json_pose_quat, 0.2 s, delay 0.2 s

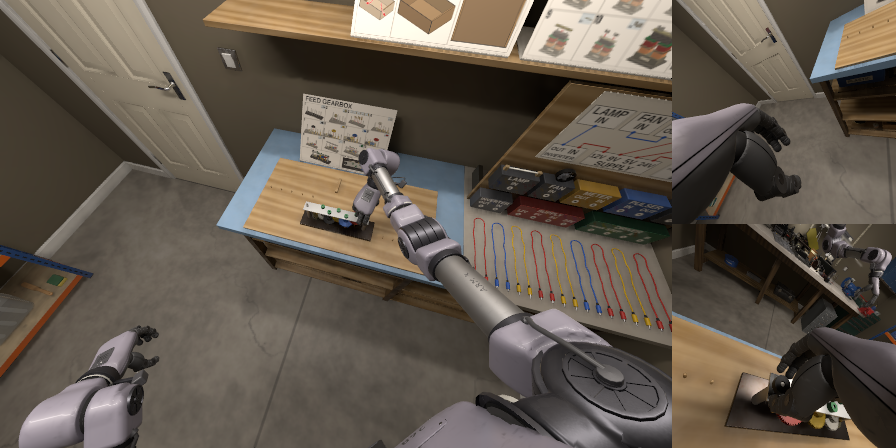R 529 -342 126, 0 0 -100, -48 88 0, 32, tips 15 23 124, 23 71 125, 5 70 125, -11 40 66, -27 38 59. L 441 389 206, 0 0 -100, -100 0 0, 44, tips 15 -18 124, 23 -76 126, 5 -76 125, -13 -76 122, -34 -77 109. Base. Head -29 62. Camera 216 -32 871, 41 -23 -88, -49 -87 0
{"right": {"position": [0.529, -0.342, 0.126], "rotation": [0.000, -0.246, 0.969, 0.000], "gripper": 0.032, "thumb": [0.015, 0.023, 0.124], "index": [0.023, 0.071, 0.125], "middle": [0.005, 0.070, 0.125], "ring": [-0.011, 0.040, 0.066], "little": [-0.027, 0.038, 0.059]}, "left": {"position": [0.441, 0.389, 0.206], "rotation": [0.001, -0.707, 0.707, 0.001], "gripper": 0.044, "thumb": [0.015, -0.018, 0.124], "index": [0.023, -0.076, 0.126], "middle": [0.005, -0.076, 0.125], "ring": [-0.013, -0.076, 0.122], "little": [-0.034, -0.077, 0.109]}, "base": [0.000, 0.000, 0.000], "head": [-0.512, 1.081]}

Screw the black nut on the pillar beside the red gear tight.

{"right": {"rotation": [0.000, -0.242, 0.970, 0.000], "gripper": 0.021, "thumb": [0.015, 0.028, 0.124], "index": [0.022, 0.065, 0.125], "middle": [0.005, 0.065, 0.125], "little": [-0.027, 0.037, 0.059]}, "left": {"thumb": [0.014, -0.017, 0.124], "index": [0.024, -0.076, 0.126], "ring": [-0.014, -0.076, 0.122], "little": [-0.035, -0.077, 0.109]}, "head": [-0.510, 1.079]}
